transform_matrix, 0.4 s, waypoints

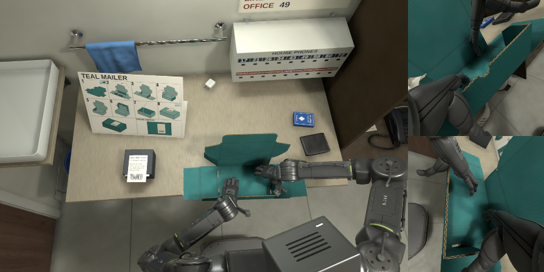R 387 -104 849, -26 -25 -93, 66 66 -36, 81, tips 13 -32 89, 18 110 90, 3 110 91, -11 111 88, -26 106 69. L 347 45 805, -11 -10 -99, -97 24 8, 81, tips 14 32 88, 17 -110 90, 4 -113 89, -11 -111 88, -26 -105 70. Base. Camera 110 182 2052, 39 -2 -92, -7 -100 -1
right matrix: -0.708 0.659 -0.256 0.387 0.706 0.661 -0.254 -0.104 0.001 -0.361 -0.933 0.849; gripper: 0.081; thumb: 0.013 -0.032 0.089; index: 0.018 0.110 0.090; middle: 0.003 0.110 0.091; ring: -0.011 0.111 0.088; little: -0.026 0.106 0.069
left matrix: -0.228 -0.967 -0.112 0.347 -0.965 0.240 -0.105 0.045 0.128 0.084 -0.988 0.805; gripper: 0.081; thumb: 0.014 0.032 0.088; index: 0.017 -0.110 0.090; middle: 0.004 -0.113 0.089; ring: -0.011 -0.111 0.088; little: -0.026 -0.105 0.070
base: 0.000 0.000 0.000

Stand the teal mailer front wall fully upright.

right matrix: -0.894 0.434 -0.111 0.392 0.448 0.865 -0.226 -0.172 -0.002 -0.252 -0.968 0.847; middle: 0.003 0.111 0.090
left matrix: -0.223 -0.957 -0.184 0.340 -0.965 0.243 -0.094 0.046 0.135 0.156 -0.978 0.794; thumb: 0.012 0.032 0.089; middle: 0.004 -0.086 0.100; little: -0.026 -0.106 0.069
